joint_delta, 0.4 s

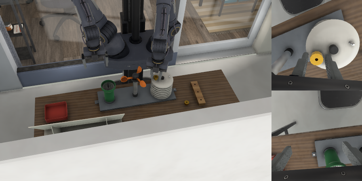R joints -44 -8 -42 120 -28 70 13, 310 -283 171, 0 0 -100, 0 100 0, 110. L joints -62 38 -46 99 9 60 172, 420 40 136, 1 -1 -100, 41 91 -1, 36. Torso joints 483. Base. Camera 1418 -252 1262, -63 11 -77, 16 99 1

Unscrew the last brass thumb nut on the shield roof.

R500500500499500501500500 L535482556497455500167500 B500500500
